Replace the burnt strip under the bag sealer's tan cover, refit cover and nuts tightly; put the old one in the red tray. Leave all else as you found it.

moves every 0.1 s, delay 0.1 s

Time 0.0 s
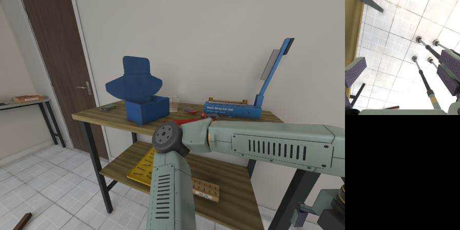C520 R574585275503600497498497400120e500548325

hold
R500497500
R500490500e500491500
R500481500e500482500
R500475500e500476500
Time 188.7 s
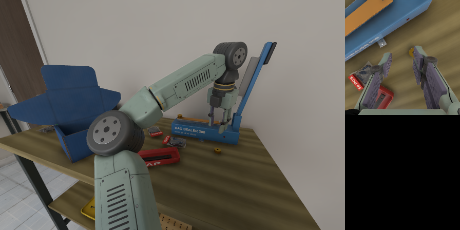C520 R545549354507598520569509428040e470534309

R504524494486473502500
R503526495486473503500
R501525496487475504500
R500522498489479504500
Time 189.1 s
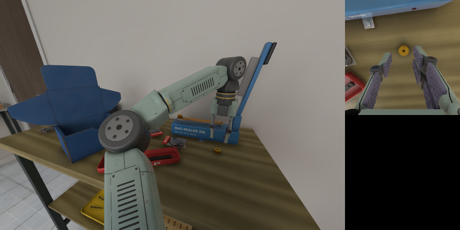C520 R547561350500600499593499464040e475535312

R500514499493487503500
hold
hold
hold
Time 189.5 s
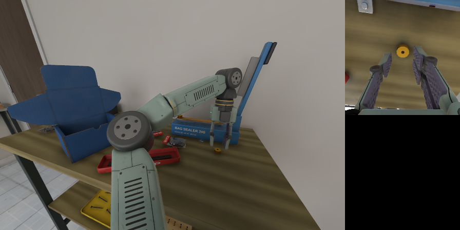C520 R547566350497599490598501479040e476536313

hold
R500508500
R500515500
R500519500
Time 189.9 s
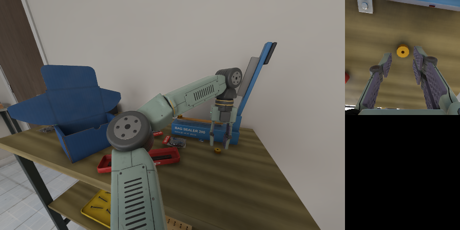C520 R547566350497600491598501479039e476536313

R500517501
R500511500
hold
hold
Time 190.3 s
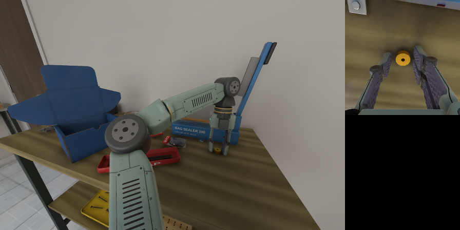C520 R547573350497600490598501479040e474539314

R500499500500500499477
hold
R500500500
hold
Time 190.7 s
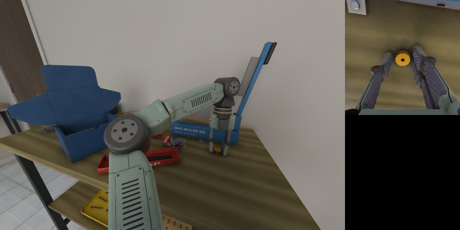C520 R547573350498600491598500479034e473539314

hold
hold
hold
hold
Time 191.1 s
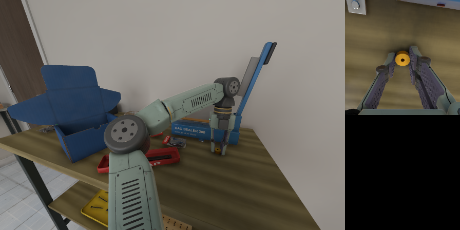C520 R547573350498600490598500479024e473539314

hold
hold
R500491500502495500500e501501501
R500482500504489499500e500500500
R501475501508482498500e498499498
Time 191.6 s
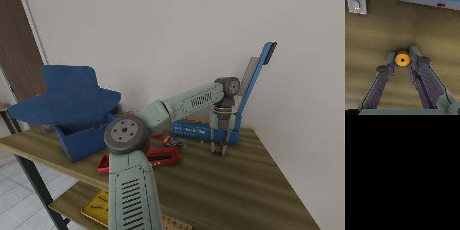C520 R547572350498600491598500481024e473539314

R500473501510475497500e495495494
R500472502511471495500e493494493
R501473502511470494500e493494492
R502474503510469493500e496496495
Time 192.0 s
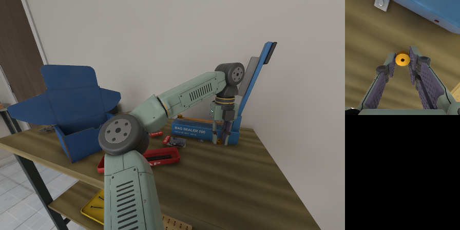C520 R548561351504600505599496513024e471537312

R502474504509468492500e497496495
R502474507507467490500e498491492
R503476509506467489500e500491493
R505479513503465489500e506496500
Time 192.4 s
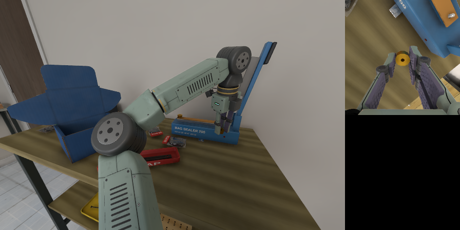C520 R548549353510597522578479558024e470534309

R507484518500464489500e514500506
R509491525496463491500e524501511
R511498530493464492500e531502513
R513500532492463493500e536502514
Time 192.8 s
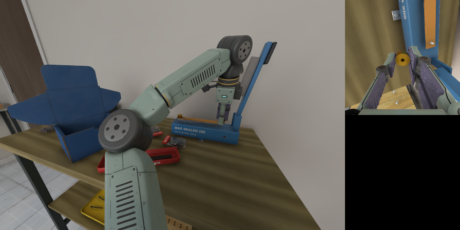C520 R552543361511596526536472589024e479534313

R512501532492463494500e538502512
R512502530492463494500e539502510
R511505528491463494500e538503508
R508509522490467494500e533505507
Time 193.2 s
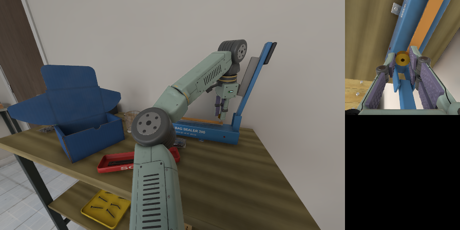C520 R557543374508598518483484597024e496535317

R505511514490474495500e523506505
R502509508493484497500e513504503
R501503503498494499500
R501500500500499500500
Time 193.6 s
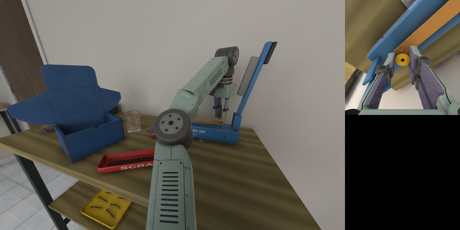C520 R558547379509599509453496588024e502537318

hold
hold
R499504500499500500500
R499507500498500500500
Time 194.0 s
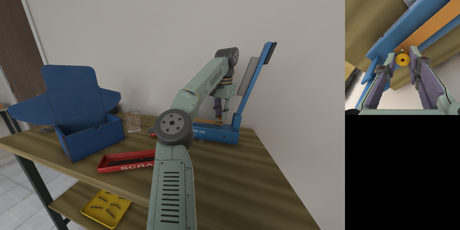C520 R559547379509599509453497588024e502537319

R500510500498500501500
R501509500498500501500
R500506500
R500503500499504500500
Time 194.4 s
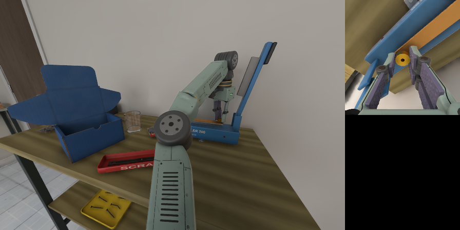C520 R559550379508599506452498588024e502538320

R500503500501523502500
R500503500503543503500e500500500
R500503500504555503500
R500503500505556504500
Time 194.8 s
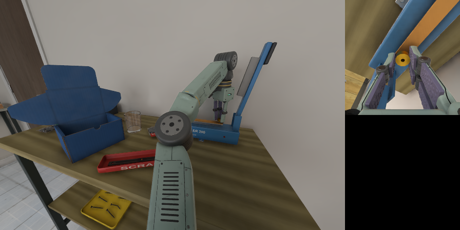C520 R558550379509599505490495599024e502538320

R500503500505556504500e499500500
R500503500505557504500
R500503500505557503500
R500503500506558503500e495500500
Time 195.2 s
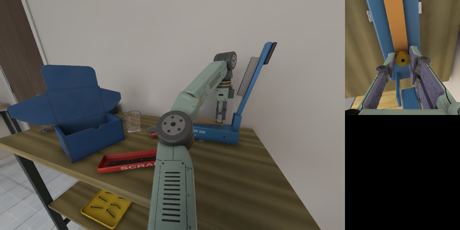C520 R558550380508600505564491576024e503538320

R500503500506557503500
R500503500505557503500
R500503500504556503500e496502500
R500503499505556503500
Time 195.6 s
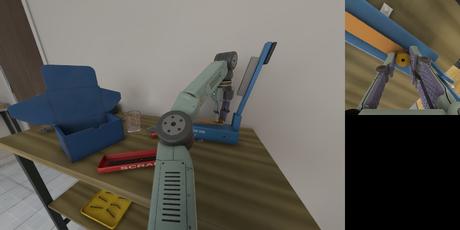C520 R558550380508600506598491516024e503538320

R500503499505556503500
R500503500504557504500e498501499
R500503500504557504500
R499503500504554504510
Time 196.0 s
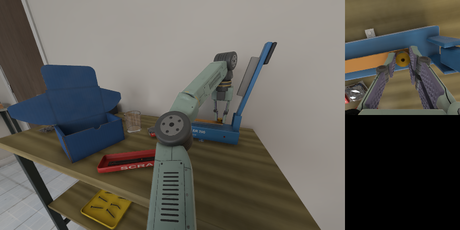C520 R559550380509599506581497441024e502538320

R499502500503539503500
R499502500
R500500500499487499500
R500499500497460497500
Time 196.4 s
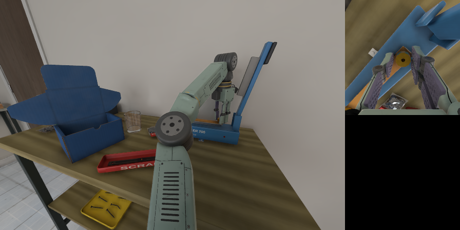C520 R558551380508600506540502409034e502539320

R500499500496447497500
R500499499495444497500
R500500499495444497500
R500500500495445497500
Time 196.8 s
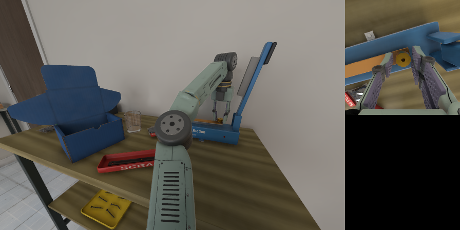C520 R558551380508600506591495459034e502537319

R500500500496444497500
R500499500496444497500
R500499499495444497500e500499498
R500500500495443496500
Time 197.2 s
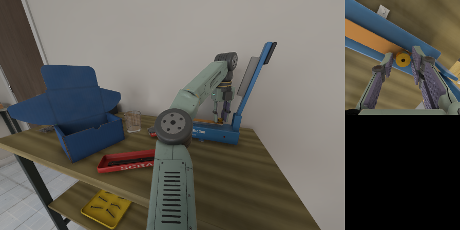C520 R558551379508600506596491527034e502536318

R501500500495444496500e500502501
R500500500495444497500
R500500499495444497500e501501501
R500500500496444497500
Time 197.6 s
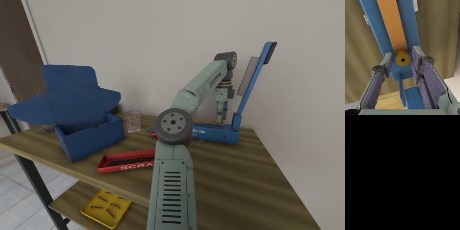C520 R559550379508600505547491588034e502536318

R500500500496444497500e500501501
R500499500495446497482
R501500500496462498500
hold
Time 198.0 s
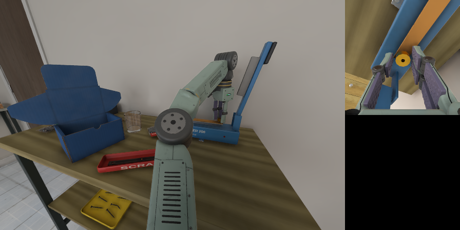C520 R559550379508600506471497596033e502536318

R500500500501515501500
R500500500504540502500
R500500500505553502500
R500500500505556503500
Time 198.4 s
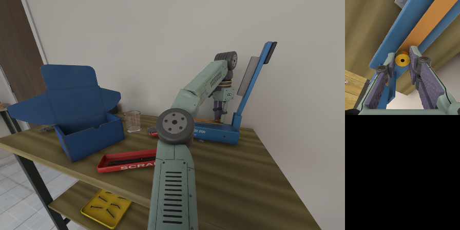C520 R558550379508600505482496598024e502536318

R500500500505557504500
R500500499506555503500
R500500499506555503500
R500500500506556503500
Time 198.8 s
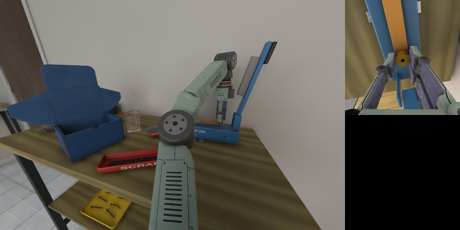C520 R558550379508600504557492582024e503537319

R500500500506557503500e495499499
R500500499506556502500
R499500499505556502500
R499500500505556502500
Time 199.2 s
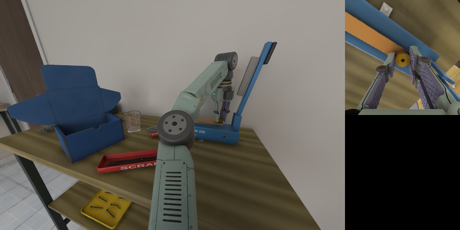C520 R559551380507600506600492505024e503538319

R499500500505555503500e497499499
R499500500505556503500
R499500500505557503500
R499500500504552503510
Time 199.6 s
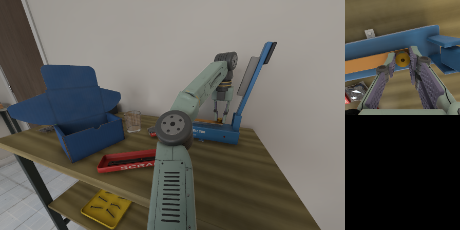C520 R559550380508599506573498432024e502538320

R499500500503537503500e500498498
R499500500502520502500
R500500500501508501500
hold
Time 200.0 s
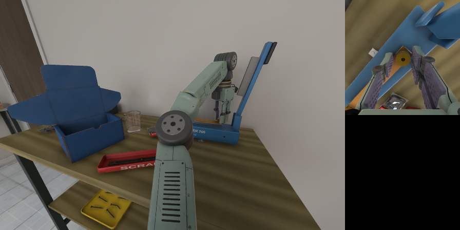C520 R558550380508600505536502407034e503538319

hold
hold
R500499499499478498500
R500499500497456497500
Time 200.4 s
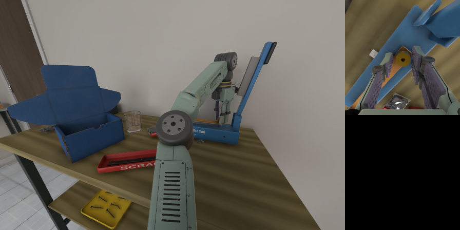C520 R559551380508600505535502406034e503538319

R499500500495444497500
R500500499495444497500
R500500499496444497500
R500499500496443497500
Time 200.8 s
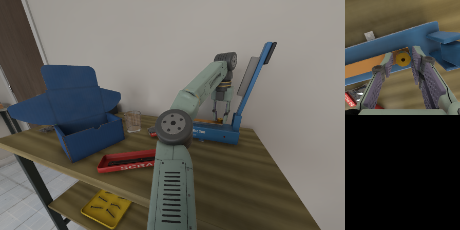C520 R558551380508600505586496450034e502537319

R500500500495444497500e501501500
R500500500495444497500
R500500500495444497500e500503500
R500500499496443497500
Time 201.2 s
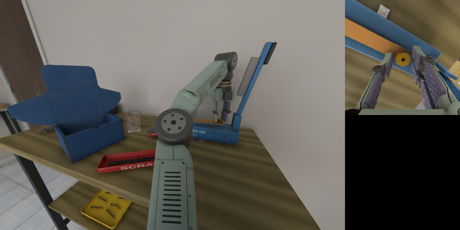C520 R558551379507600505593491536034e502536318

R501500499496444497500
R500500500496445497500e500501501
R500499500495444496500
R500500500495444496500
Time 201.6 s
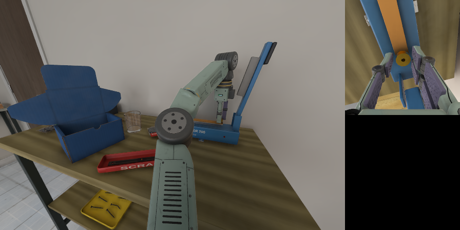C520 R558550379507600506538492592034e502536318

R500500500495445497500e500500500
R500500500496448497482
R501500500497462498500
R500500500
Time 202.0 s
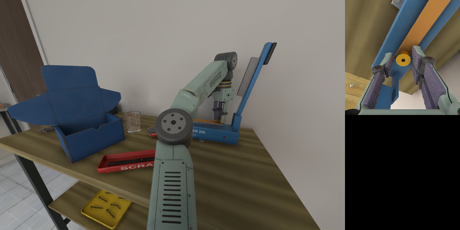C520 R558551379508600506465498594031e502536318

R500500499501514501500e502504502
R500500499503540502500
R500500500504554503500
R500500499505556503500
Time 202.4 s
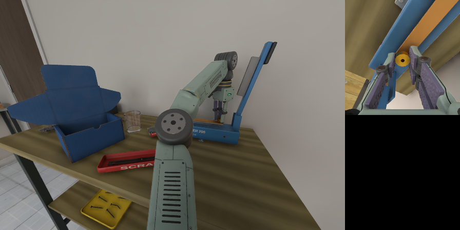C520 R558550379508600505491496599024e503537319

R500500499505556503500
R500500499505558503500
R500500499506557503500
R500500499506558503500e495499499
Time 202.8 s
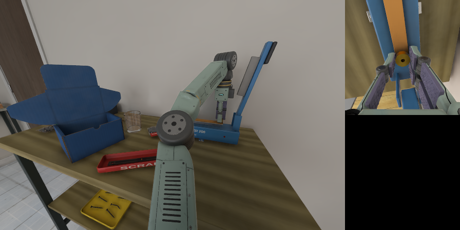C520 R558550379508600504556492583024e503538319

R500500499505556503500
R500500499505556503500
R500500499505557502500e495500500
R499500499504557503500
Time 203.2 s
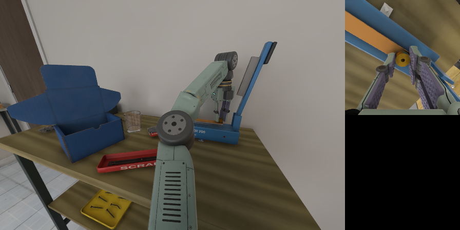C520 R558550380507600506598492517024e503538319

R499500499504557503500
R499501499505557503500e497499501
R499501499505556503500
R499501499505554504510
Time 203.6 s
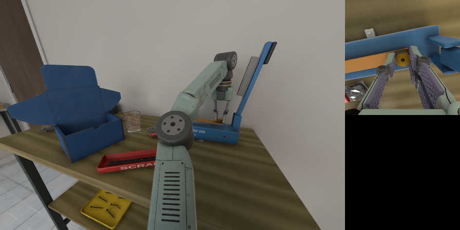C520 R559550380509599506575497433024e502538319

R499501499503539503500
hold
R499500500499486500500
R500500500497460498500
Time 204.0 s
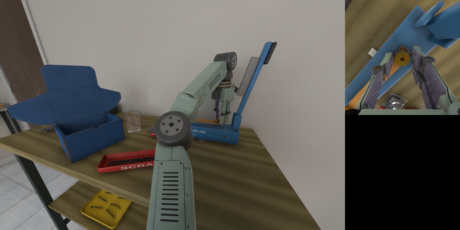C520 R558551379509599506539502408034e502539320

R500499500496447497500
R500499500495445497500
R500500500495444497500
R500501500495444497500
